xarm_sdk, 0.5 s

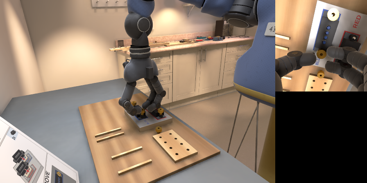R 576 -138 57, 0 0 -100, -96 -26 0, 16, tips 0 -20 159, 15 19 160, -15 19 160. Camera 749 333 319, -30 -89 -36, -94 34 -6
arm.set_servo_cartesian([575.6, -137.6, 57.4, -179.9, -0.1, -74.8])
arm.set_gripper_position(92)
arm.move_thumb(0.0, -20.2, 158.8)
arm.move_index(15.2, 18.9, 160.3)
arm.move_middle(-15.2, 18.5, 160.1)

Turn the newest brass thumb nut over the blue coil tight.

arm.set_servo_cartesian([571.6, -141.7, 57.9, -180.1, -0.2, -20.9])
arm.set_gripper_position(93)
arm.move_thumb(0.0, -20.8, 158.7)
arm.move_index(15.2, 18.7, 160.2)
arm.move_middle(-15.2, 18.7, 160.2)
